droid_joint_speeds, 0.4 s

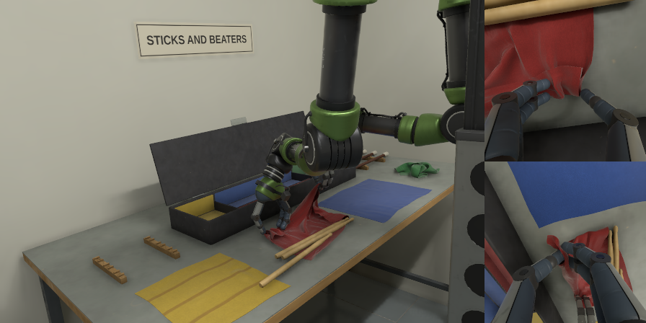R joints -9 -13 110 -14 -59 -158, 443 -187 897, 0 0 -100, -98 17 0, 0, tips 0 -7 145, 12 3 147, -12 2 146. L joints -34 8 76 -38 -97 -71, 454 50 830, 0 0 -100, 26 97 0, 46, tips 0 32 146, 12 -31 147, -12 -31 147. Torso joints 750. Base. Camera -289 822 1295, 72 -65 -24, -68 -73 -8

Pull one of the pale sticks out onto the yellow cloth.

[0.00, 0.00, 0.00, 0.00, 0.00, 0.00, 1.00, 0.000, 0.000, 0.000, 0.000, 0.000, 0.000, 0.000, 0.000, 0.000, 0.00, -0.03, 0.17, -0.01, -0.11, -0.09, 0.63, 0.000, 0.000, 0.000, 0.000, 0.000, 0.000, 0.000, 0.000, 0.000, 0.000, 0.000, 0.000, 0.000]
